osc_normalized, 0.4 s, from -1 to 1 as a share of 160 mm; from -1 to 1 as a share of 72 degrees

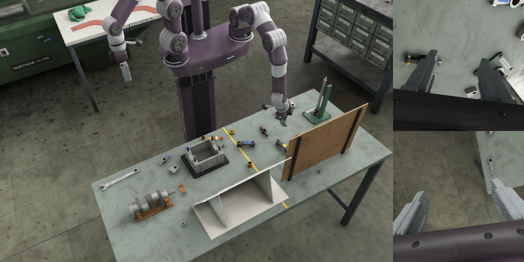R 113 -455 502, 0 0 -100, 99 -14 0, 94. L 427 250 101, -5 38 -92, -57 74 34, 61. Base. Camera 1337 -657 1364, -63 26 -73, 46 89 -7

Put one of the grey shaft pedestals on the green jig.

[-0.001, -0.002, -0.001, 0.000, 0.000, 0.000, -1.00, -0.009, -0.676, 0.075, -0.168, 0.093, -0.213, -0.29, 0.000, 0.000, 0.000]
